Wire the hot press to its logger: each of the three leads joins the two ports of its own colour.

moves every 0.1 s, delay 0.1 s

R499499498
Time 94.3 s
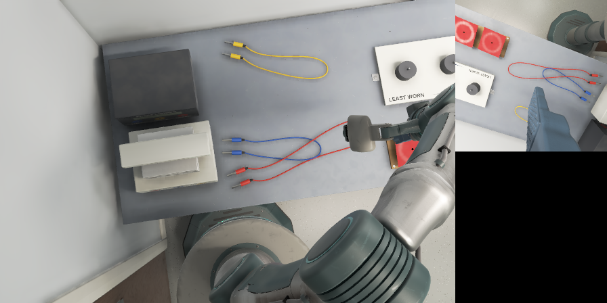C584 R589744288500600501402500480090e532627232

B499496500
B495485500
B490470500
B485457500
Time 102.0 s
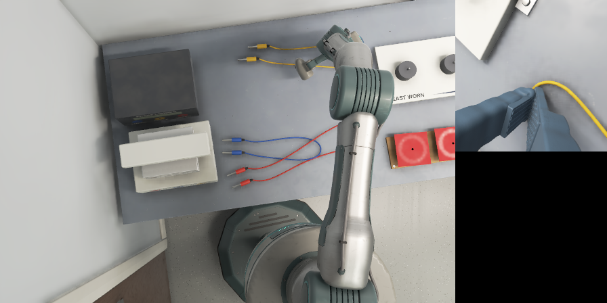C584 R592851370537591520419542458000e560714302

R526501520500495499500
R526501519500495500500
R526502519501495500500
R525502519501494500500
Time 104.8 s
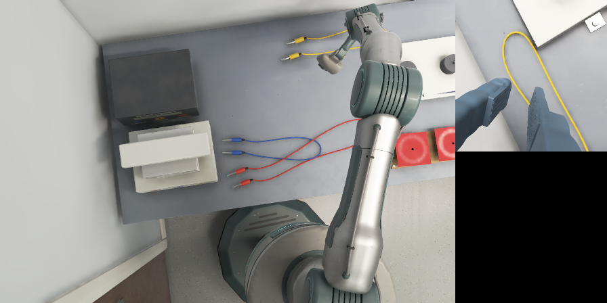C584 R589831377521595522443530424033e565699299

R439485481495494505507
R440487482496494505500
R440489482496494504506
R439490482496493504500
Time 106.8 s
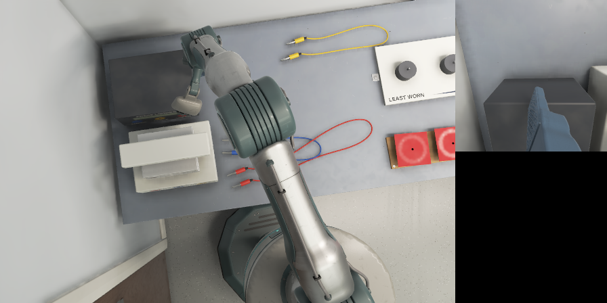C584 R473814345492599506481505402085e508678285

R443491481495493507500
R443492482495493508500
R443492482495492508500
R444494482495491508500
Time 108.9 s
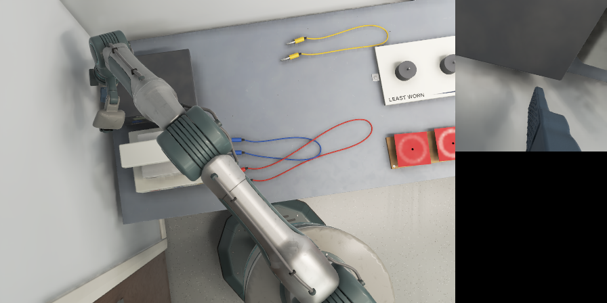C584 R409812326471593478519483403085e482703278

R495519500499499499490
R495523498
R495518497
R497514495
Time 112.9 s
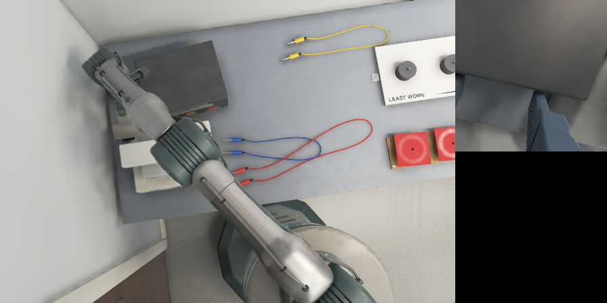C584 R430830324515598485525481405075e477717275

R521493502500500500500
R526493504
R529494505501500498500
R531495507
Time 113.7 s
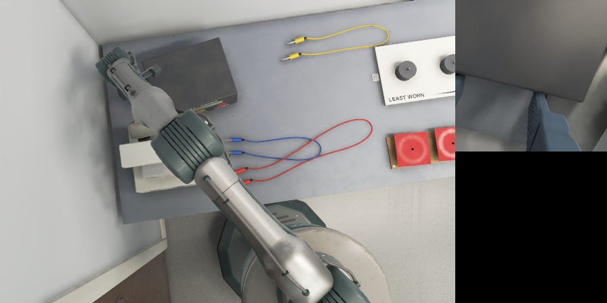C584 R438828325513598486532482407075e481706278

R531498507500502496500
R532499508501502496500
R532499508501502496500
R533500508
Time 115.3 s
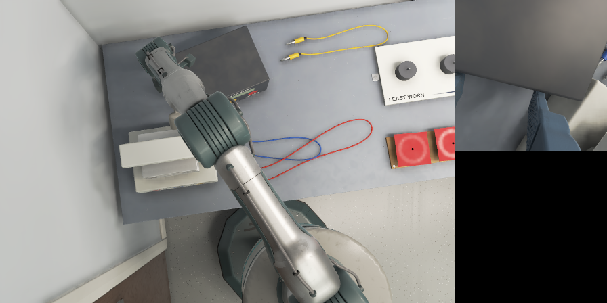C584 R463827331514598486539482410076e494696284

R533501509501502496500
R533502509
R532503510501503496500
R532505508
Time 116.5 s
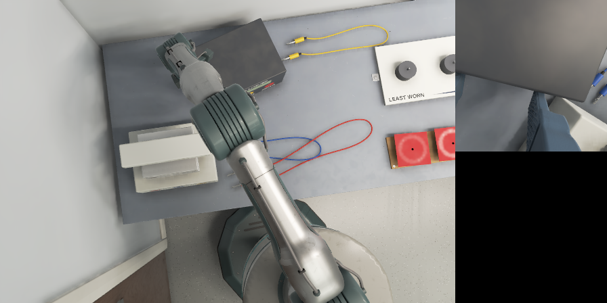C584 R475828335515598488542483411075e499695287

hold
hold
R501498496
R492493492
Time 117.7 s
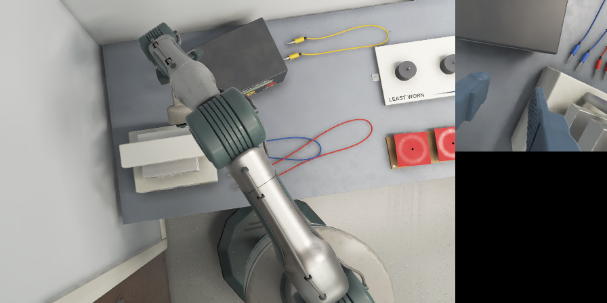C584 R466809328513597478524476406041e496684281

R480467478487524503500
R480467479488523503500
R482469481489521502500
R484474483490518502500
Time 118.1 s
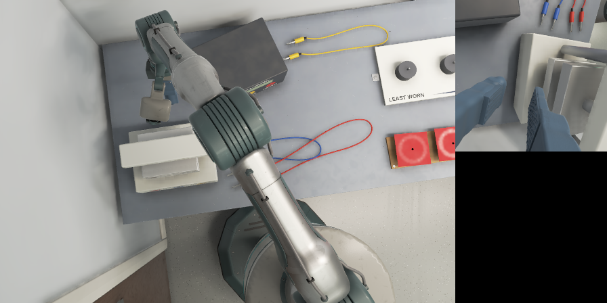C584 R457796320499592461494461408032e498680280

R490483490494511502500
hold
R501498498499501500500
R502499499
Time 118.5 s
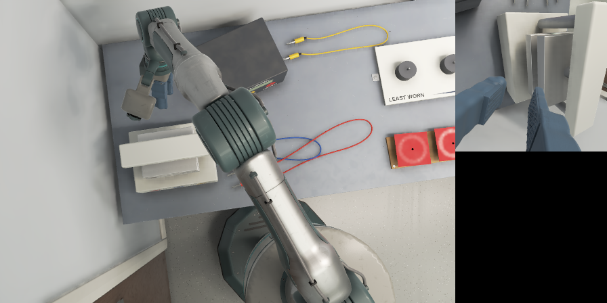C584 R452789316490588454480453414032e499677280

hold
hold
hold
R502499498
hold
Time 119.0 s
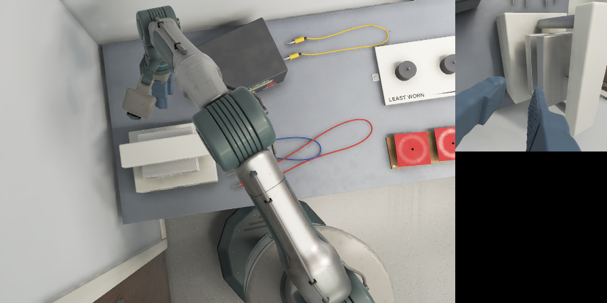C584 R452789316491588453480452415032e499677280

R501498498
R501498498
hold
hold
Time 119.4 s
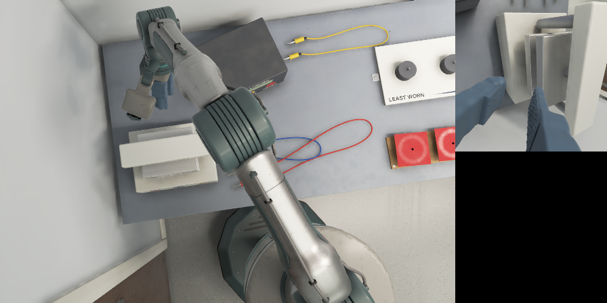C584 R452789315491588453480452415032e499677279

B499497500
B497488500
B493476500
B490462500
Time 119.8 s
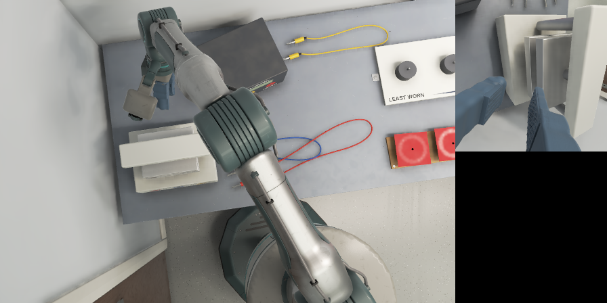C584 R456789315491588453480452415032e504677279

B487451500
B485443500
B483438500
B482435500
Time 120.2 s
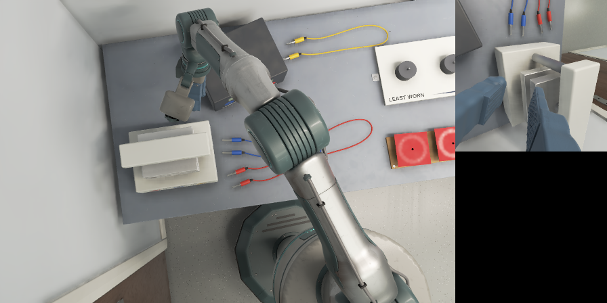C584 R477789314491588453480452415032e521676278

B482436500
B483440500
B485447500
B488456500
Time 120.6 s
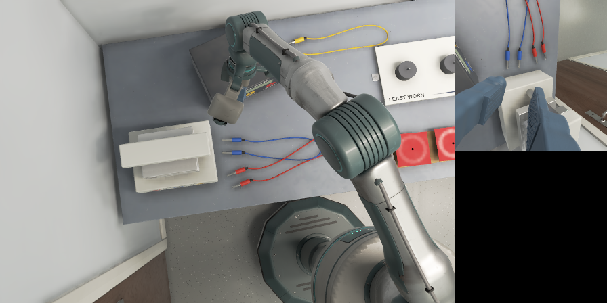C584 R503789312490588453480452415032e547677277

B492468500
B495482500
hold
hold
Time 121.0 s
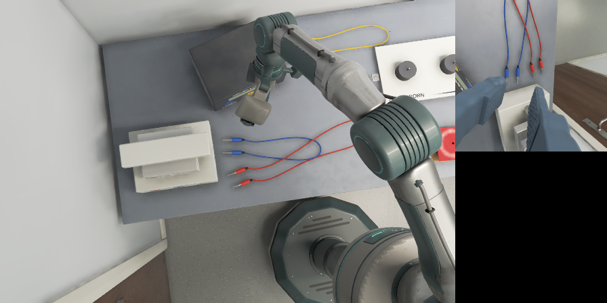C584 R515789312490588453480452415032e561677276

hold
hold
hold
R505504493497507500500
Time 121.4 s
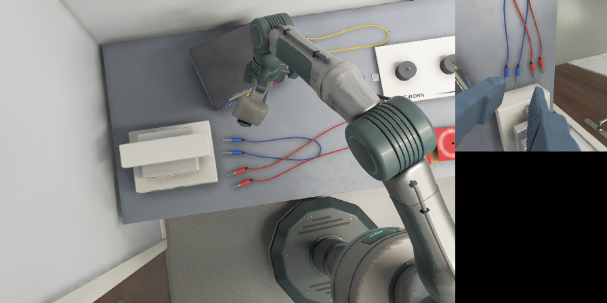C584 R514789311491588453480452415032e561677276

R505510487493515499500
R506515483490521498500
R506515482489524498500
R507517480488526498500
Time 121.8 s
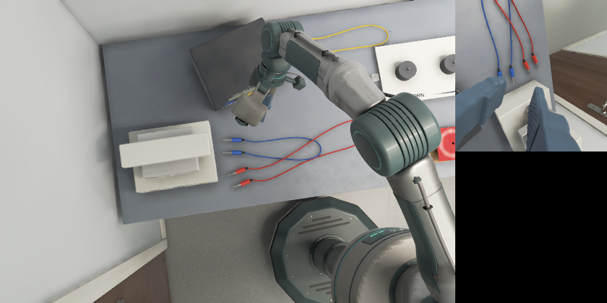C584 R515794307482583447461445426032e563678277

R507518479487528498500
R507519479486529498500
R507519479486530498500
R507519480487529497500
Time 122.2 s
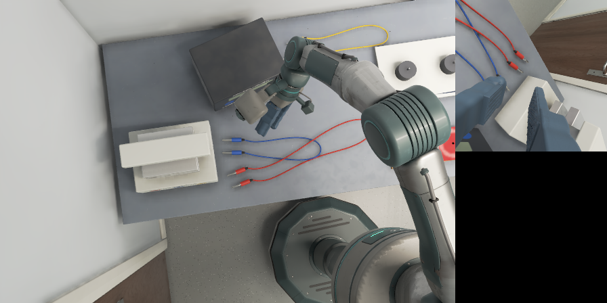C584 R518803298459572444434434464032e569681282

R507519480487529496500
R507519480486529495500
R506519480485529495500
R506519481485528495500
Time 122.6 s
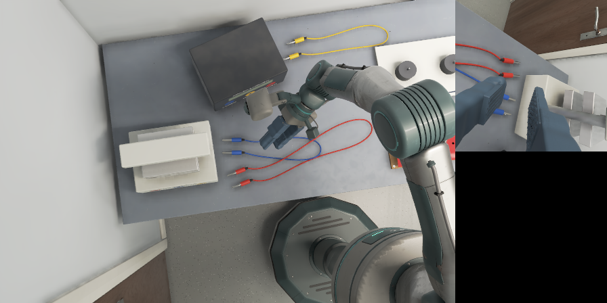C584 R520810291443565450424435502032e573683284

R506520481486528495500
R507520482486528495500
R507519482486529494500
R506519484486528493500
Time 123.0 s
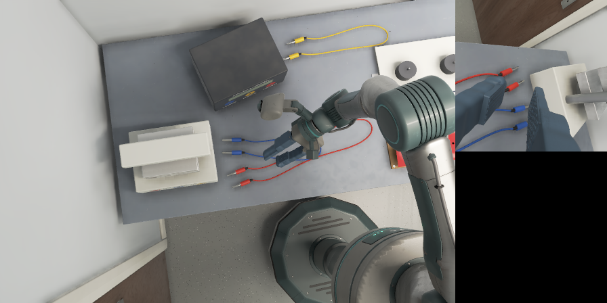C584 R522819284430560462429446545032e575687287

R504518485486528493500
R503516487487526494500
R502514488487524494500
R502512490488520495500
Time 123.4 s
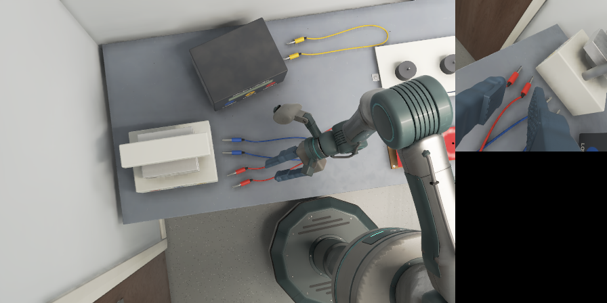C584 R524827278424561479449464578032e575692289

R501510492490517496500
R501505496495511498500
hold
hold
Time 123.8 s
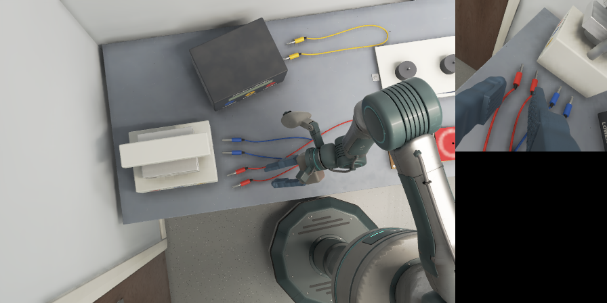C584 R524831276423562487466476591032e572696289

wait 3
R500499500
hold
R500499499
hold
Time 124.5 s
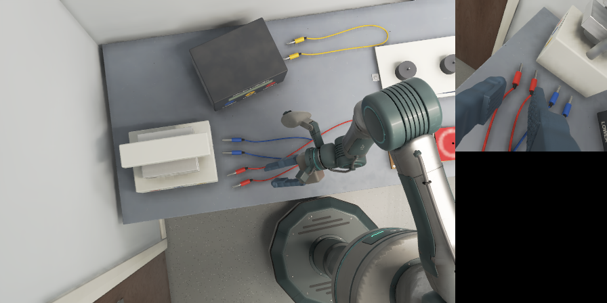C584 R524831276423562487465475590032e572696289

hold
R489505495500500500497
R477512490499500500493
R470517487
R471517487500500499497
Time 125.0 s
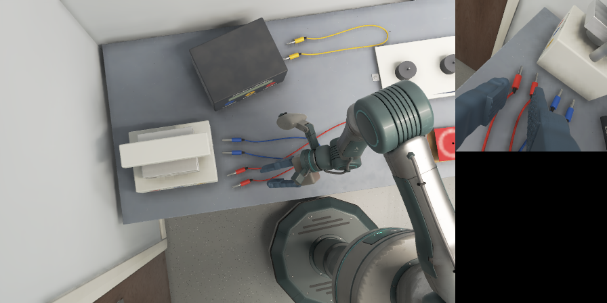C584 R518834274423562487465476591025e564700287

R472516488
R474514488
R483508492
hold
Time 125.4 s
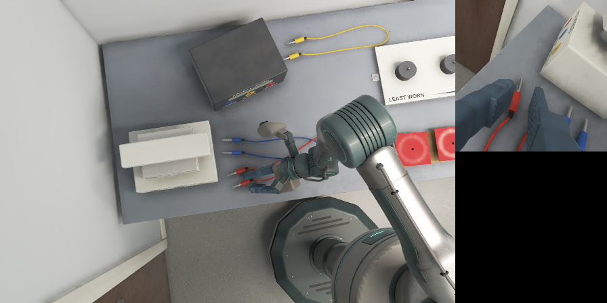C584 R507840270423563486465476591022e555705282

hold
hold
hold
hold
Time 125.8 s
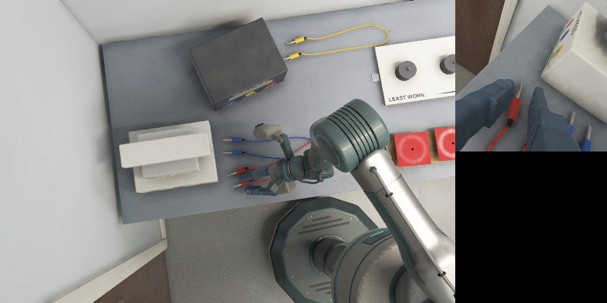C584 R506841269423563487465476591022e553706281

R499509499
R499518499500499500497
R499520498
R501514499
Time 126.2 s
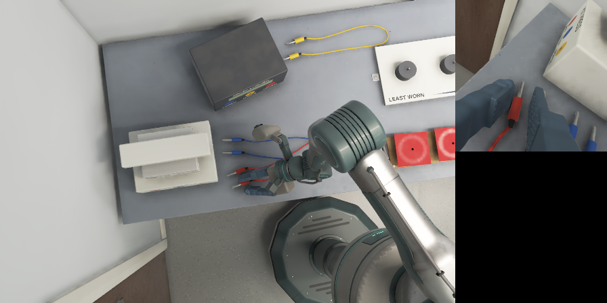C584 R505845269423563486464476590022e552710281

R502510498500500500496
R502507498
hold
R501504499
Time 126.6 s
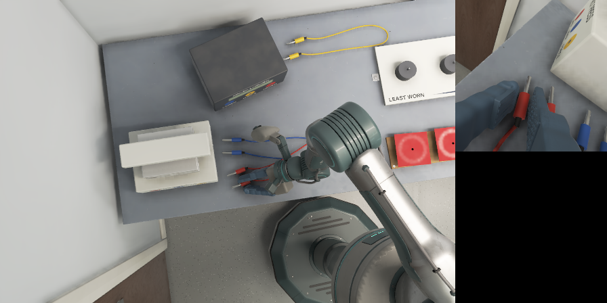C584 R505849269423562485464477590016e552715282

hold
hold
R501504499502500500484
hold
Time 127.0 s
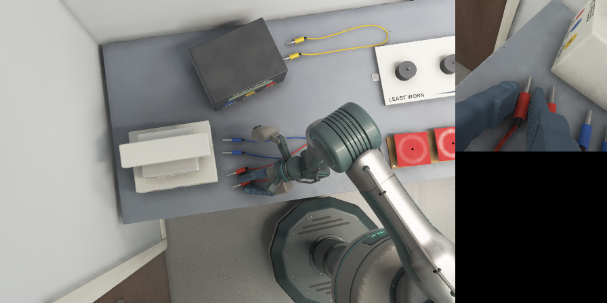C584 R505849269423563485464478591016e552714282

hold
hold
hold
hold
R499488501500501499500
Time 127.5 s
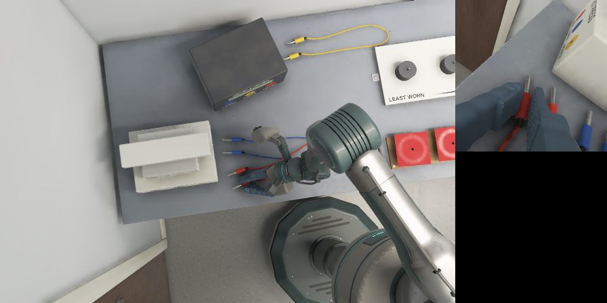C584 R505849268423562485464476590012e552715282

R498474500500502498500
R496468498498505494500
R495473494495508489500
R492478491493512484500
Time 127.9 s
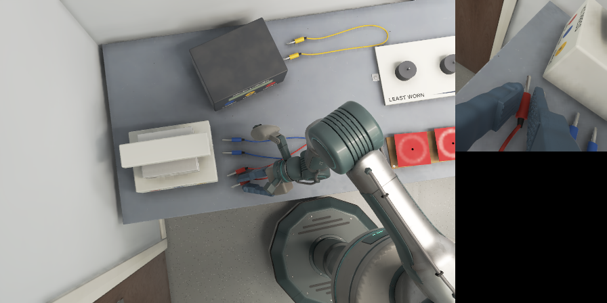C584 R504841268426566488467480592012e549701277

R490481489492514482500
R487482486492516480500
R484482485492518479500
R480483483494521478500
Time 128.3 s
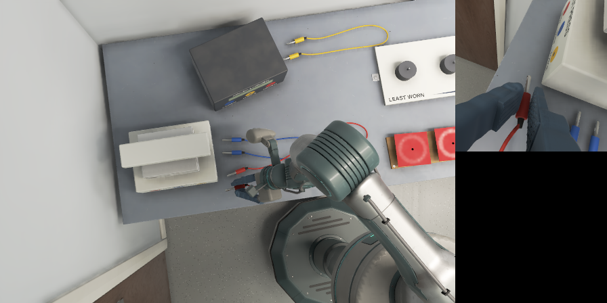C584 R498833264443582493485498599012e539684261

R477485483496522479500
R476488484499521481500
R476490487501520484500
R476492489503521487500
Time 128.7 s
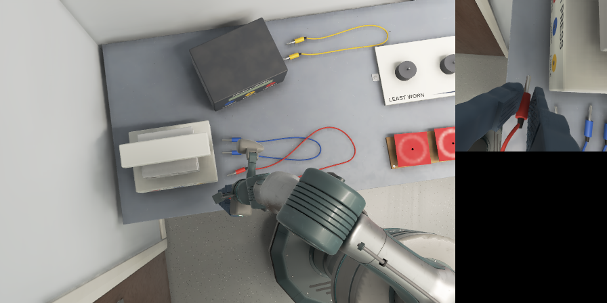C584 R489828257467594502516503599012e530675242

R475494489505522489500
R474497488507523490500
R471501486510525492500
R468503486512527495500
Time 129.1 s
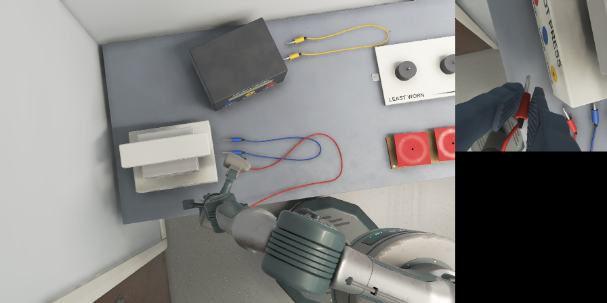C584 R477826253485598516545492589012e522678227

R466506485515527498500
R466508487517526502500
R466509488518524505500
R466509491519522508500
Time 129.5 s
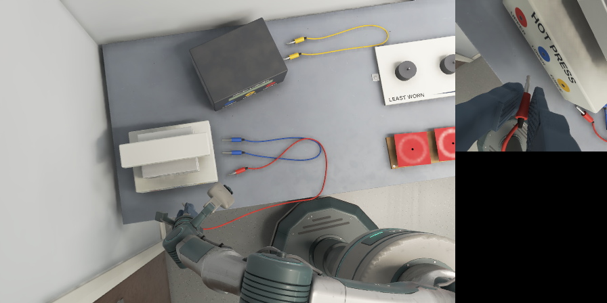C584 R465829248497593537571476566012e515687215

R469510493520521511500
R472510495520519513500
R478509497519517514500
R483508499517514513500
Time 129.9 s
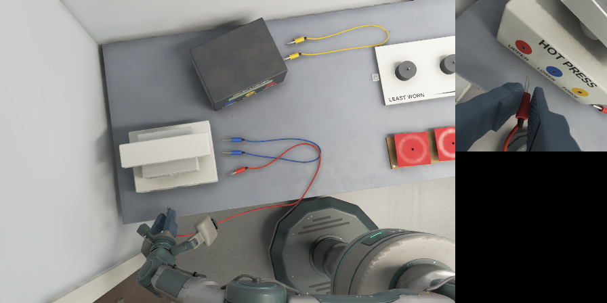C584 R450834244501578563592474530012e508711200

R488507500515512512500
R491505499512510510500
R496502499507506507500
R500500499
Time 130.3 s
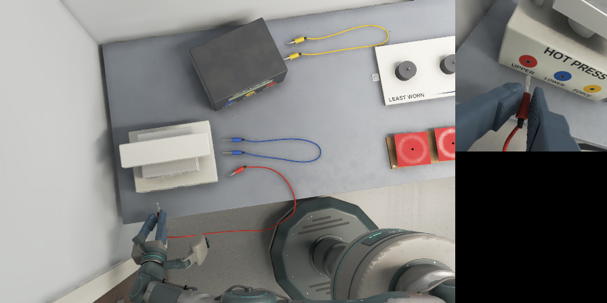C584 R445837244502565576598484511012e507723196

hold
hold
hold
hold
